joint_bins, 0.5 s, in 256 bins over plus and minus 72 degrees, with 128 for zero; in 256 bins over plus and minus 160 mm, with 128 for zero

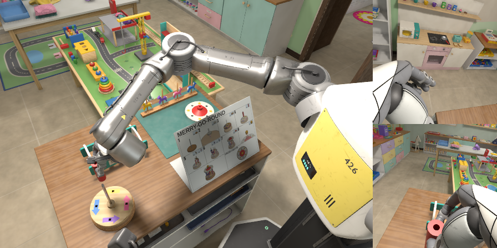R joints 85 48 -85 86 -128 88 -36, 741 -219 309, 42 11 -90, 25 -97 0, 10, tips 17 33 122, 18 69 123, 7 49 67, -11 47 60. L joints 67 58 -28 100 -107 83 -84, 658 139 558, 13 -73 -67, -86 -42 30, 104, tips 9 10 133, 25 -112 135, 7 -113 135, -11 -113 131. Torso joints 846. Base. Camera 540 265 1009, -13 -67 -73, -99 16 3

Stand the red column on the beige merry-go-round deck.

126 125 127 126 126 125 128 0 127 128 128 128 128 128 128 128 128 128 128 128 128 128 128 128 128 128 128 255 128 128 128 128 128 128 128 128 128 128 128 128 128 128 128 128
